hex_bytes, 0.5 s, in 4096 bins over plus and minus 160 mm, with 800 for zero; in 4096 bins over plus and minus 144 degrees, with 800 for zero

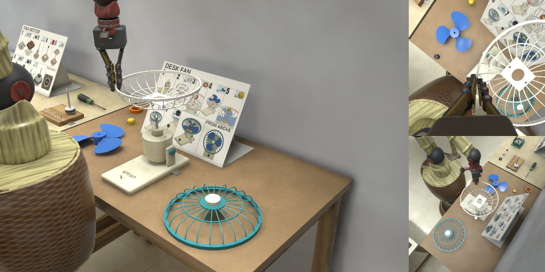R -280 472 1306, 2 100 0, 100 -2 5, 3. Camera 779, 0 45 89, 100 0 0

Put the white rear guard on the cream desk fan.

894760B98800800800FFF
